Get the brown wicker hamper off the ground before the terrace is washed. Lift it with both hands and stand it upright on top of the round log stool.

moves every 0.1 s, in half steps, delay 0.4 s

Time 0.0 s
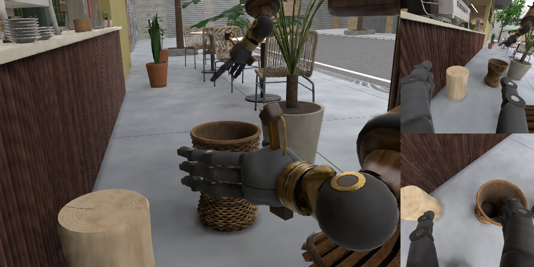C518 R521552602443573538553497584126t500425645i523574647m500574647r477574647e567438626 L508551383455507589589497546126t500576645i523426647m500426647r477426647e602513374

hold
R500504500e500506500 L500504500
R500518500e500518500 L500518500e500518500
R500534500e496532498 L500534500e500534500
R500546500e479536489 L500544500e497542501
R500552500e461534479 L500550500e492542503
R500544500e479536489 L500546500e495540502
R500536500e500538500 L500538500e500538500
R503534499e508538506 L502532501e503538499
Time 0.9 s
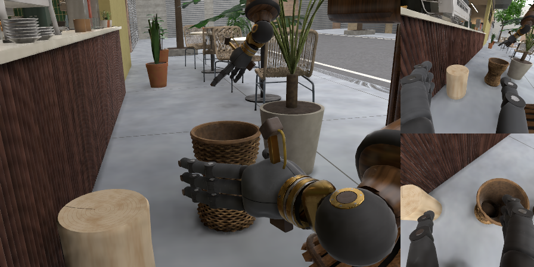C518 R521559602443573538553497584126t500425645i523574647m500574647r477574647e565444625 L509558383455507589589497546126t500576645i523426647m500426647r477426647e601520374

R503526499e541546522 L502524501e510538496
R500510500e539530521 L500510500e509522495
Re513508505
hold
hold
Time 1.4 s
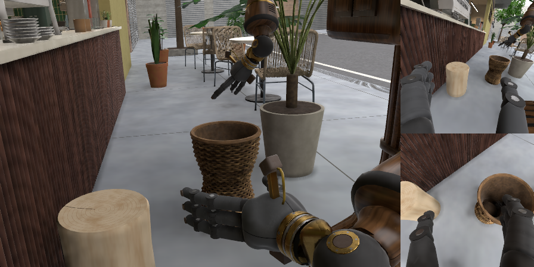C518 R521570602444573538554497584126t500425645i523574647m500574647r477574647e566455625 L508568383455507589589496546126t500576645i523426647m500426647r477426647e601531374

hold
R499508502495500502500t500505500i500495500m500495500r500495500
R499516502488500503500t500512500i500488500m500488500r500488500
R498520504483500504500i500489500m500489500r500489500
R496522505483500504500t500509499i500490499m500490499r500490499
